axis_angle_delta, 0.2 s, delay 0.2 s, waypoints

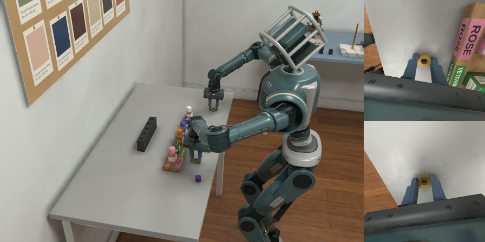R 411 -312 15, 0 0 -100, 100 0 0, 26. L 417 181 15, -1 0 -100, 99 -17 -1, 27. Base. Camera 141 1683 1208, 19 -82 -54, -98 -22 0

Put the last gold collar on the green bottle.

right position: -0.1 0.5 1.5; rotation: 0.04 0.28 -0.96 0.9; gripper: 0.0
left position: 0.0 0.0 1.5; rotation: -0.32 -0.86 -0.39 0.1; gripper: 0.1
base: 0.0 0.0 0.0
